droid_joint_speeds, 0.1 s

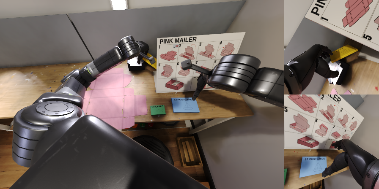R joints 95 29 -84 123 -124 96 -89, 434 -45 148, 0 0 -100, 100 0 0, 96, tips 15 -12 123, 21 106 124, 4 106 125, -13 107 122, -28 104 102. L joints 46 51 -34 122 23 -86 37, 528 301 131, 26 26 -93, -96 3 -27, 64, tips 15 -7 124, 21 -86 126, 4 -86 125, -13 -86 122, -27 -87 110. Torso joints 242. Base. Head 30 54. Camera 97 38 515, 43 29 -85, 50 -87 -4

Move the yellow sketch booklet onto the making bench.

[0.00, 0.00, 0.00, 0.00, 0.00, 0.00, 0.00, 0.00, 0.000, 0.000, 0.000, 0.000, 0.000, 0.000, 0.000, 0.000, 0.000, 0.000, 0.000, 0.000, 0.000, 0.000, 0.000, -0.44, 0.11, -0.20, 0.27, -0.77, 0.58, 0.07, 0.43, 0.000, 0.015, 0.000, 0.000, 0.009, -0.001, 0.000, 0.000, 0.000, 0.000, 0.000, 0.000, 0.004, 0.023, 0.003, 0.000, 0.000, 0.000, 0.00, 0.00, 0.00]
